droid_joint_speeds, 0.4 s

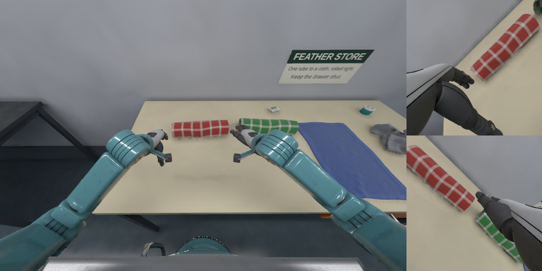R joints 32 32 -41 130 11 -94 50, 457 -156 927, 11 0 -99, 99 1 11, 29, tips 56 104 74, 26 143 97, 5 153 102. L joints 27 27 -34 130 8 -96 43, 455 163 927, 10 0 -99, -99 -1 -10, 96, tips 21 10 124, 21 -106 124, 4 -107 125. Torso joints 320. Base. Head 0 49. Camera 142 0 1373, 66 0 -75, 0 -100 0

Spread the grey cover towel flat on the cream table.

[0.00, 0.00, 0.00, 0.00, 0.00, 0.00, 0.00, 0.46, 0.048, -0.120, 0.073, -0.008, -0.046, 0.040, 0.000, -0.049, 0.038, 0.00, 0.00, 0.00, 0.00, 0.00, 0.00, 0.00, 0.00, -0.013, -0.002, 0.000, 0.000, 0.000, 0.000, 0.000, 0.000, 0.000, 0.000, 0.000, 0.000, 0.000, 0.00, 0.00]
